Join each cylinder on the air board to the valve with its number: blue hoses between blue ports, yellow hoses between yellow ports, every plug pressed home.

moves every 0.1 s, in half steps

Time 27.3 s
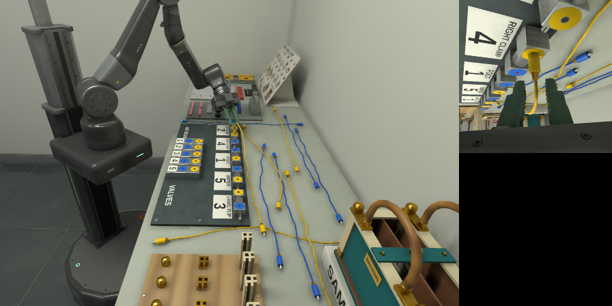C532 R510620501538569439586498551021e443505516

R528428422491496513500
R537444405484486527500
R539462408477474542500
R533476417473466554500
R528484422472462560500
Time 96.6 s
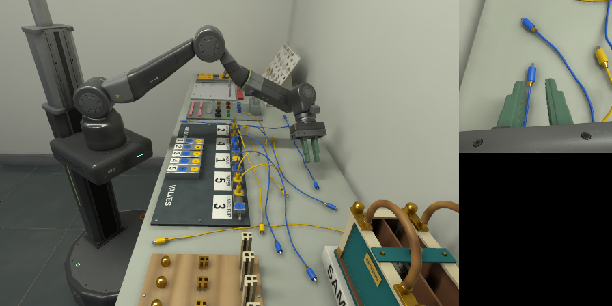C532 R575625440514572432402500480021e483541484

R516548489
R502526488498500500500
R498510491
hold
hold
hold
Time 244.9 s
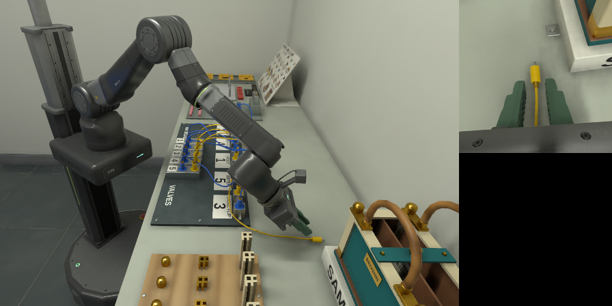C532 R555631373571571497496500400021e461529425

hold
R512510500
R526522501
R535530501500498500500
R531526500
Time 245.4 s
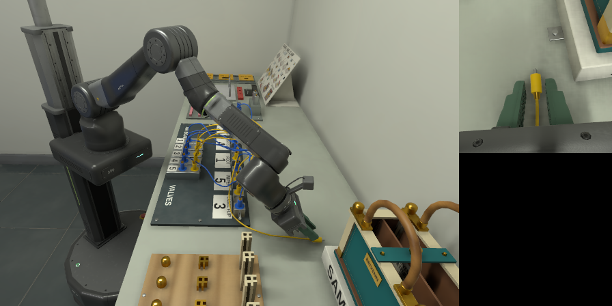C532 R561636373571571498497500400021e465534424

R518526500
R510522502500500500500
R504516501
R500510502
hold
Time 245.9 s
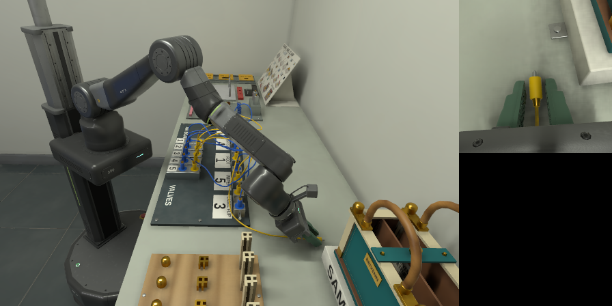C532 R563641373571571498497500400021e467540424

hold
R498500502500500500479
hold
hold
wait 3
R496482501
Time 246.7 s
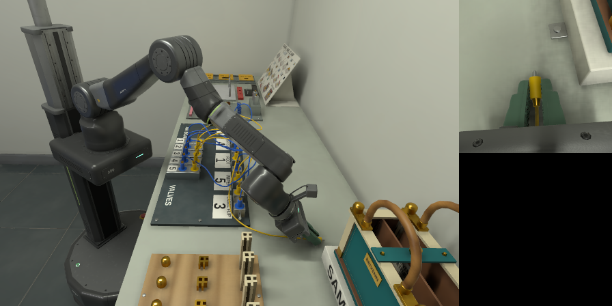C532 R563641373571571498497500400012e467540424

R494458501
R481420502498500500500
R467396504496500499500
R456378504494500499500
R450378506492498500500
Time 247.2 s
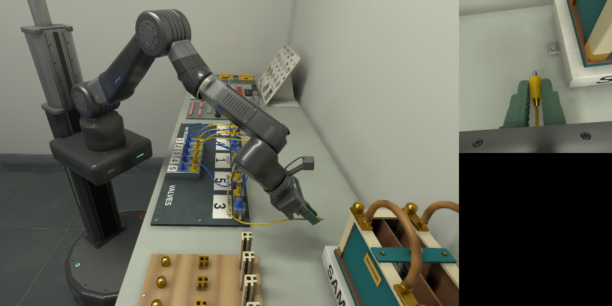C532 R557619374571570496497498400012e459523428

R439386508489498506500
R425396507486498509500
R404416509486496518500
R385440514487496524500
R373468522488496530500
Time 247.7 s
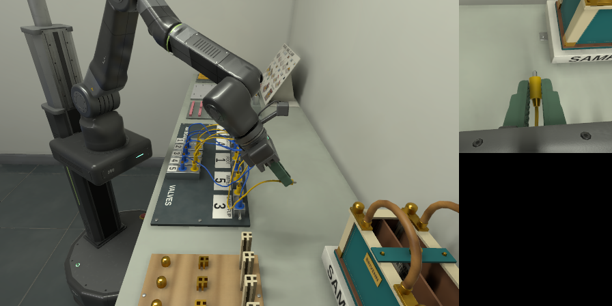C532 R534594376563577489501486401012e440501440

R371490533489496535500
R382500560489492536500
R397502586489486536500
R416502606487478536500
R434504617487472534500
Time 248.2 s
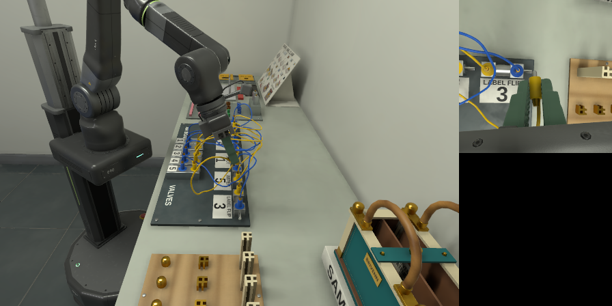C532 R505593394537591485518477404012e424489455

R449504624485468534500
R455504626482464531500
R458502626480460529500
R458500626478458526500
R459502624475454524500
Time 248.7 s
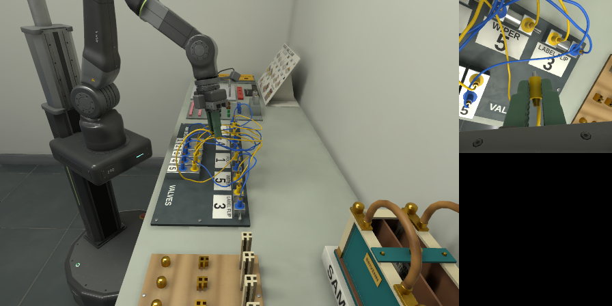C532 R493593428517596476555471422012e414483471

R459502622473452521500
R460502620474448519500
R460502620472446517500
R460502620471442515500
R460506618469440512500
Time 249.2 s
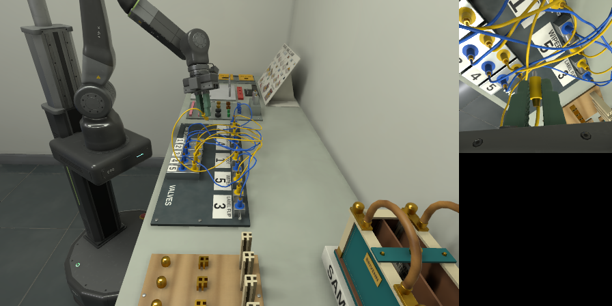C532 R482594461518589458589467468012e403481481

R462516617469438512500
R463530613469438512500
R465554601466444518500
R471580584465454524500
R483602554466468528500
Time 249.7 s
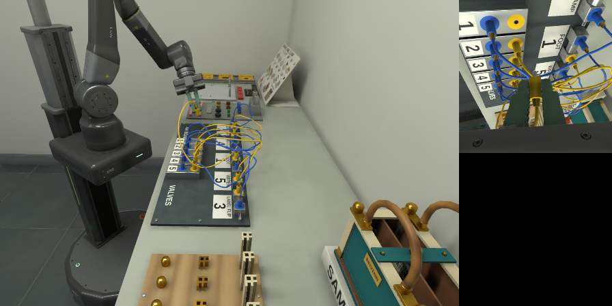C532 R472605489532577444594481527012e410484498

R491610523470482529500
R504592491480494520500
R511564467492500511500
R511534464499500504500
R508512471
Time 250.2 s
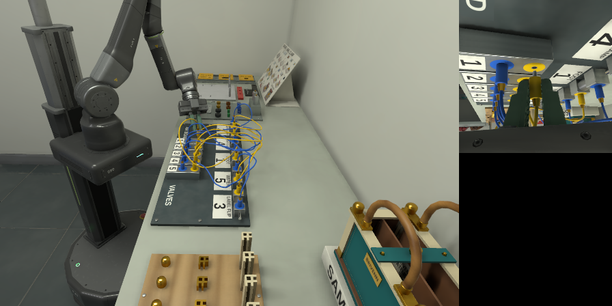C532 R473626487525571434593501536012e432498515

hold
R501500496
hold
hold
R498498498
hold
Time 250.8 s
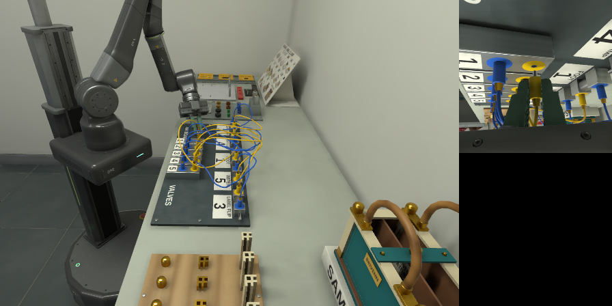C532 R474626486525571434593500536012e433498514

R498500498
R498506498498500500500
R498510498
R500510498
R500510498
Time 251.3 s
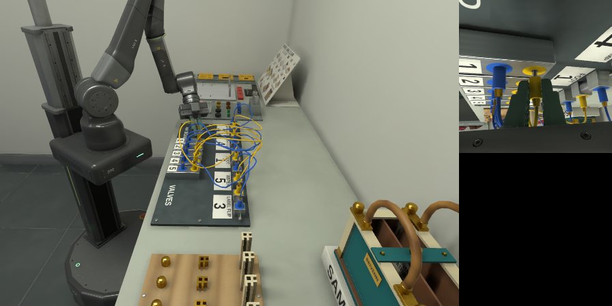C532 R474628485525570433593501536012e435499515

R498514498
R498520498
R499526496502500500500
R499530496
R501530494
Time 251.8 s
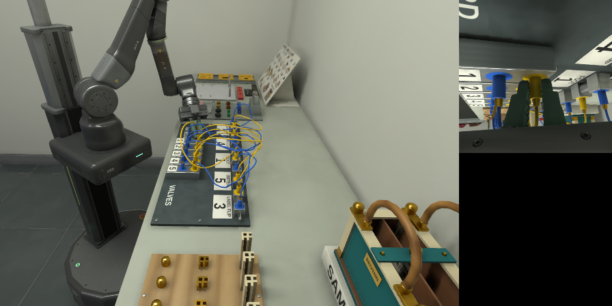C532 R474630485527568432593500536013e438502518

R501526494
hold
hold
R499514496504500503500
R498504498500500500500
R498498498
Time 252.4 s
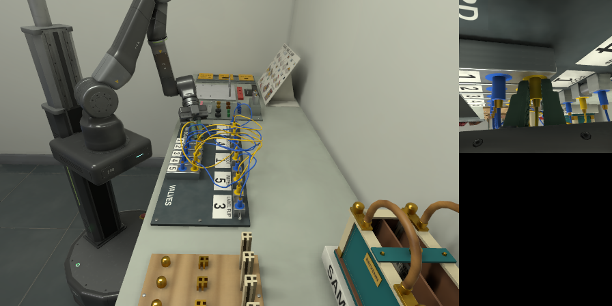C532 R474630485527568431593500536012e438503518

R498494498
hold
hold
hold
R498494498498500498510
R498494498498500498509
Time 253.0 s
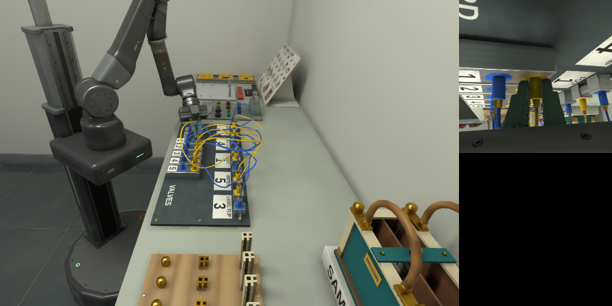C532 R474630485527569432593500536012e438502518

hold
hold
R498496500498500500500
R500500500
R500496502
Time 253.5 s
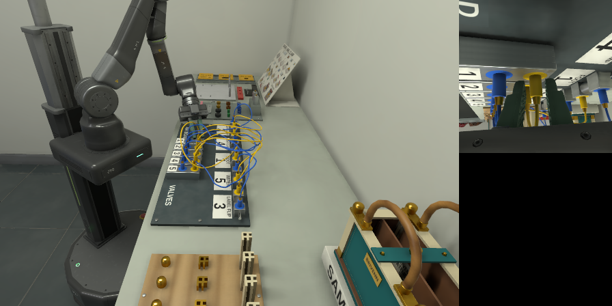C532 R474629485527568432593500536021e437502518

R494484509
R489468522500498500540
R484444540504496499540
R480424549508496500540
R478410547515500507540
